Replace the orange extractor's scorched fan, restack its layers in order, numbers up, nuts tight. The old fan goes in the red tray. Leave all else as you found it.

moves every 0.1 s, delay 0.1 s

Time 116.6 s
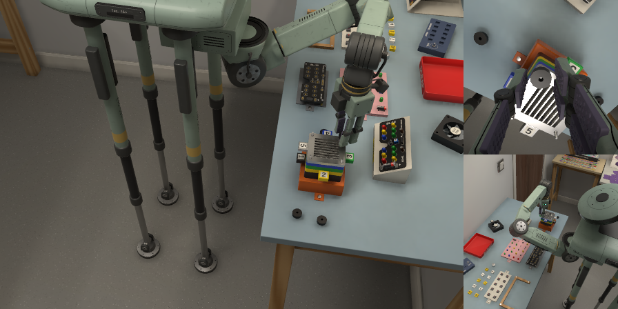C550 R569722453500600500517500401031e592690535

R500501500500564500500e503506496
R500500500500563499500e500499500
R500500500500561499500e499498500
R500500500500563500500e500501499
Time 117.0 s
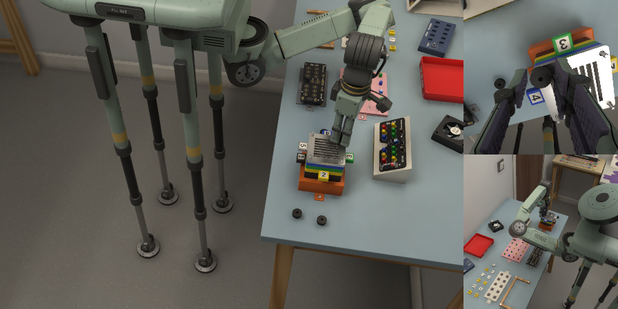C550 R569722453500600500433500426031e593692534

R501500500501562500500e500500500
R500500500500563500500e500500499
R500500500500562500500e500500500
R500500500500562500500e500501499
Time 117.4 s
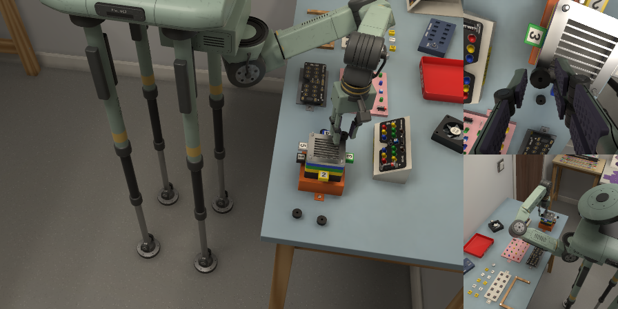C550 R569722453500600500400500507031e593692534

R500500500500562500500e500500500
R500500500500562500500e498496501
R500500500501563500500e500499500
R500500500501561500500e501502498
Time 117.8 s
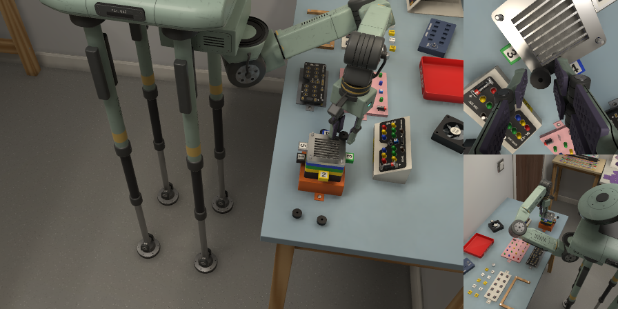C550 R569722453500600500443500582031e592692534

R500500500500563500500e501502499
R500500500500563500500e499498502
R500500500500562500500e500500500
R500500500500561500500e500500500
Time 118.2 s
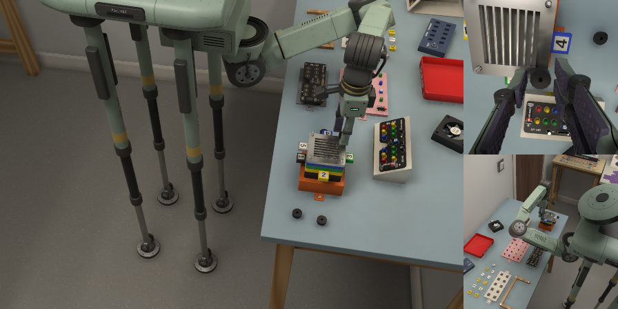C550 R569722453500600500529500596031e593692534

R500500500500562500500e500500500
R500500500500562500500e499498501
R500500500501554500487e501502498
R500500500500512500500
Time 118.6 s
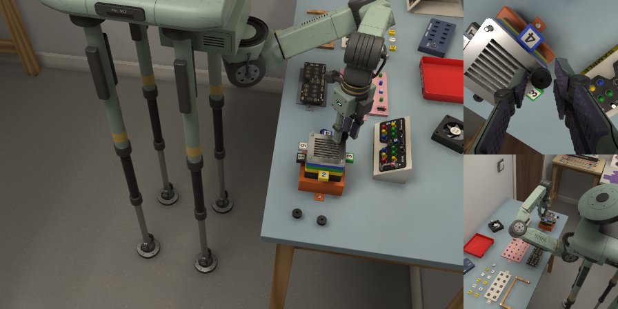C550 R569722453500600500593500537029e593693534

R500500500500466500500
R500500500500442500500e483468515
R500499500500439500500e486475511
R500499500500438500500e493488505
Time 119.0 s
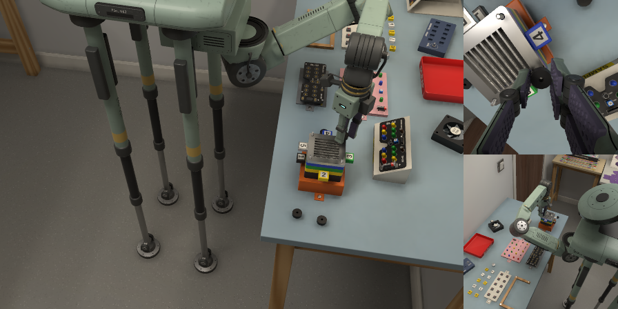C550 R569722453500600500549500587022e588684538

R500499501500438500493e499498501
R500499501500437500504e499498501
R499499500500438500500e499499500
R499499500500437500500e500501500
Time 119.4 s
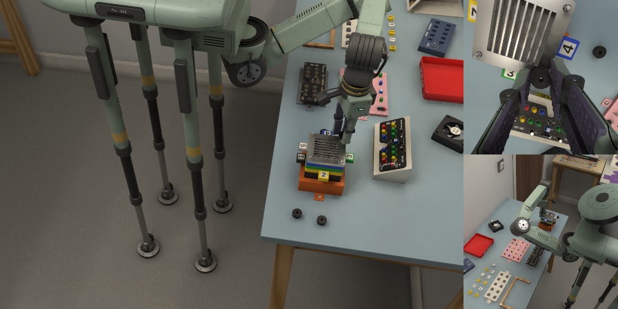C550 R569722453500600500451500587022e587683538

R499499500500439500500e502503499
R499499500500439500500e499498501
R499499500500438500500e498497501
R499499500500437500500e500500500
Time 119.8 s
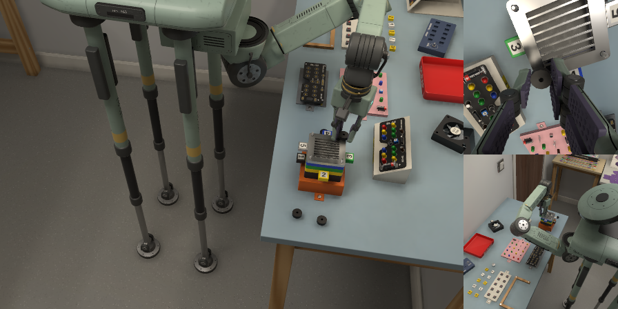C550 R569722453500600500404500529022e587682538

R499499500500437500500e502503499
R499499500500439500500e500500500
R499499500500438500500e499498501
R499499500500439499500e500499500
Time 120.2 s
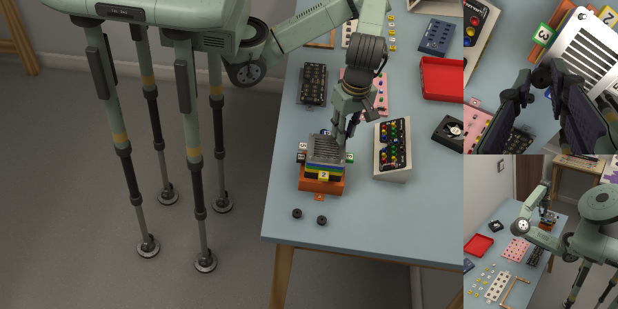C550 R569722453500600500418500442022e587683539

R499499500500438499500e500500500
R499499500500437500500e500500500
R499499499500438500500e500500500
R500500499500439500500e501501499
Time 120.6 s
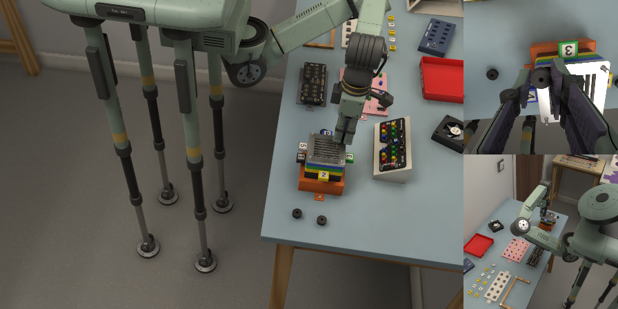C550 R569722453500600500505500400022e587683538

R500499500500438500500e499498501
R500498500500438500500e498497501
R500497500500442500500e493489504
R500498500500462500500
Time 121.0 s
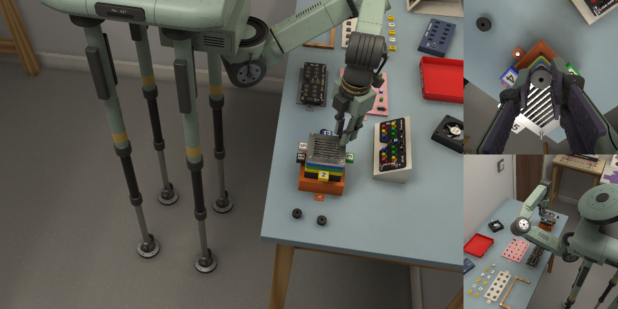C550 R569721453500600500572500431022e586681539

hold
hold
hold
R500488500500502500500
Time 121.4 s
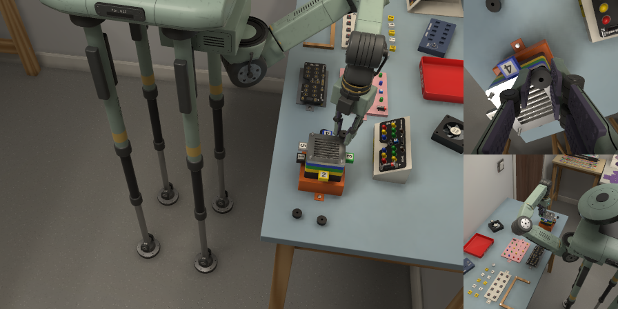C550 R569721453500600500581500441022e585679540

R501478503500507500500
R504477512500521499500e504508504
R509487525500536500500e512524512
R514505536500546500500e515537523
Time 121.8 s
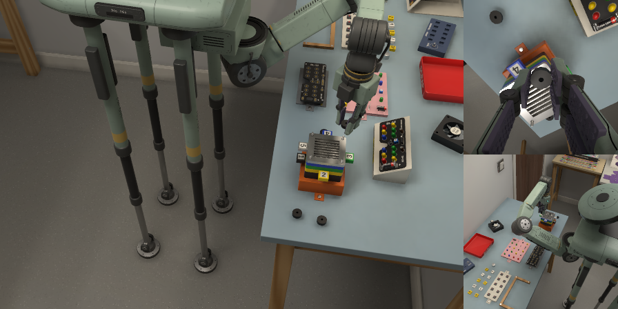C550 R572713460500600499554499416022e586682542

R516521542501551500500e508535537
R515536541501550500500e496524546
R512545535501545500500e487513548
R508553523501534500500e490514537
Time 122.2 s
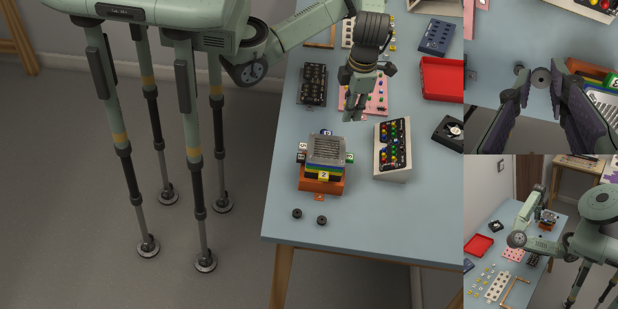C550 R577727474500600500495500400022e586694560

R504554512500521500500
R502547504500510500500
R500536501
R500524500
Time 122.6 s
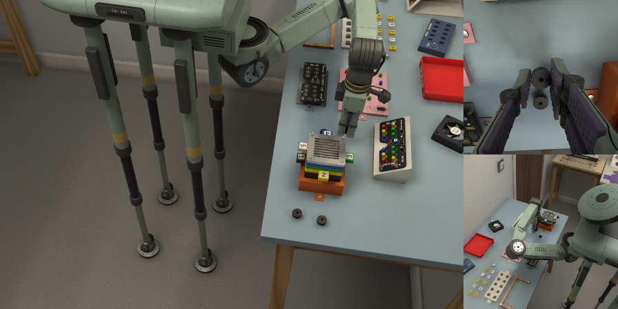C550 R578746478500600500475500403022e586702566

R500514500
R500506500
hold
hold
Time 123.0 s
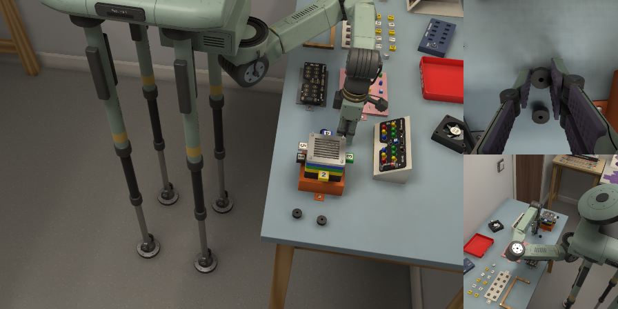C550 R578750478500600500476500403022e587704566

R500500500500500500512
hold
hold
hold
hold
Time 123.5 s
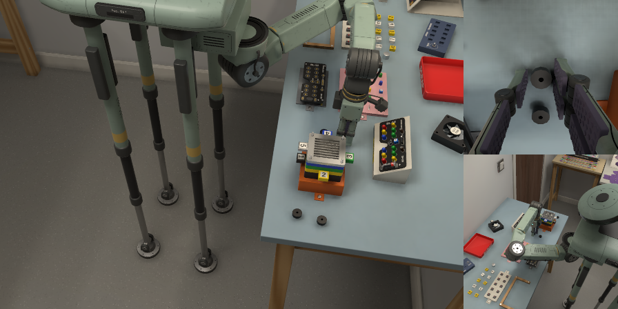C550 R578750478500600500476500403034e587704566

R500498500
R500487500
R500474499
R498457497
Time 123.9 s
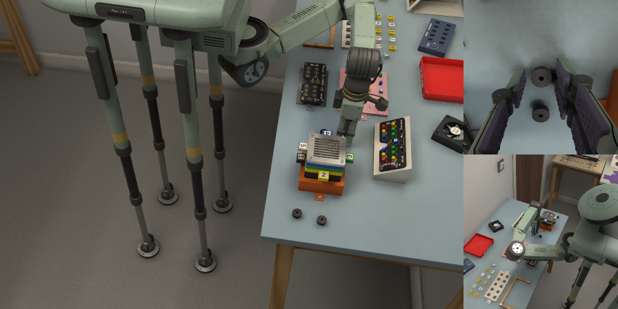C550 R578747477500600500476500403034e586701566

R496445494500499500540
R492441487500499500540e497468479
R487444479500499500540e498467470
R480454467500498500540
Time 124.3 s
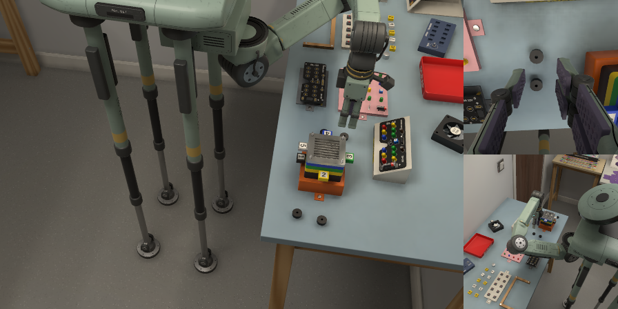C550 R576725474500600500477500403042e584688558

R474467457500497500540
R470487451500496500540e506483445
R469505450500496500539e511498442
R475522458e515513449
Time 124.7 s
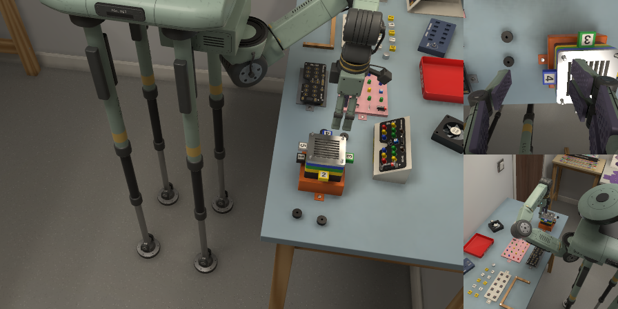C550 R565714456500600500481500402076e586680536

R482529471500498500500e513518465
R490528485
R497522495
R500512500
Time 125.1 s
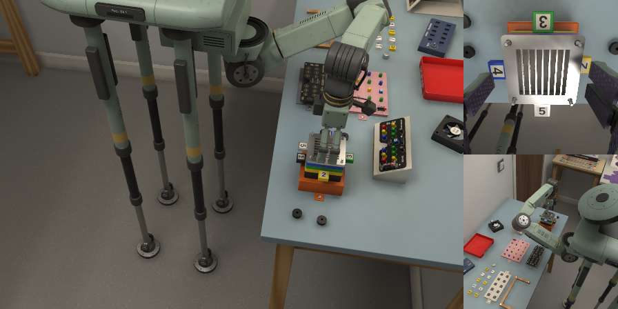C550 R558725445501600501483501401102e590685526

hold
hold
hold
R501500500
R501500500500500500481
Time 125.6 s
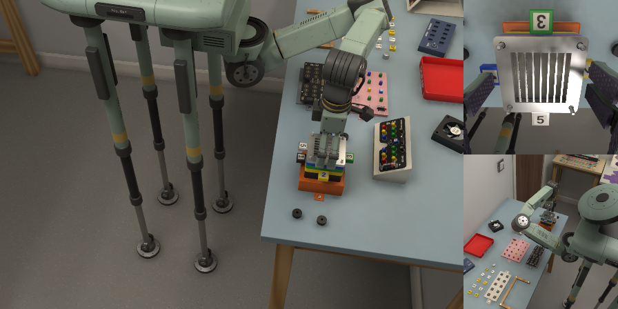C550 R558727445500600500483500401102e590686527

hold
hold
hold
hold
